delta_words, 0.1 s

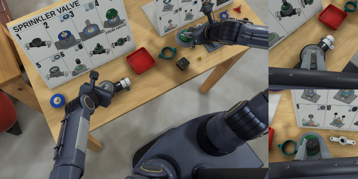R 235 839 547, -40 76 51, 79 0 62, 27. L -113 847 304, 22 78 59, 93 0 -36, 10. Base. Camera 936, 0 94 33, 100 0 0

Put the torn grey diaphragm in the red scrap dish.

R right 0 close 27 L right 19 up 21 away 19 cw 2 close 10 B500500500
